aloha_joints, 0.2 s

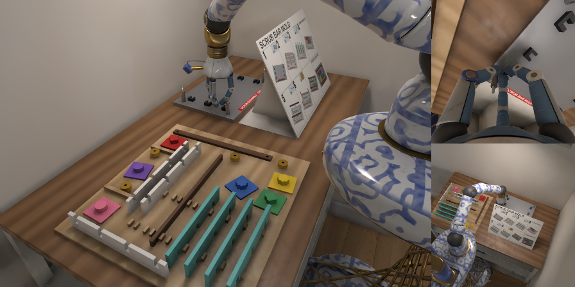R joints -10 61 -39 81 43 54 42, 595 -127 56, 0 1 -100, 13 -99 -1, 10, tips 0 -13 147, 11 6 146, -11 6 146. Torso joints 575. Base. Camera 170 639 522, 40 -70 -59, -87 -48 -2
[-0.169, 1.056, -0.675, 1.406, 0.752, 0.949, 0.736, 0.07, 0.000, -0.013, 0.147, 0.011, 0.006, 0.146, -0.011, 0.006, 0.146, 0.575, 0.000, 0.000, 0.000]

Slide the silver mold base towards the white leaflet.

[-0.171, 1.069, -0.660, 1.424, 0.764, 0.916, 0.726, 0.07, 0.000, -0.013, 0.147, 0.011, 0.007, 0.146, -0.011, 0.006, 0.147, 0.575, 0.000, 0.000, 0.000]
